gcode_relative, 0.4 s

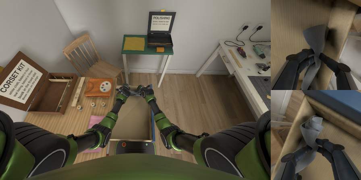R 587 -57 737, 24 0 -97, -81 -56 -20, 2, tips 0 -14 144, 12 6 146, -12 5 147. L 602 87 737, 24 -1 -97, 97 6 24, 5, tips 0 15 145, 12 -8 146, -12 -7 146. Base. Head 0 60. Camera 100 0 1647, 50 0 -87, 0 -100 0

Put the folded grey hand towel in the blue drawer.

T1 G91 G1 X-6.3 Y0.1 Z-6.6 A0.0 B-0.4 C0.1 S0.0
T2 G91 G1 X-6.8 Y0.2 Z-7.1 A0.0 B0.0 C0.0 S0.3
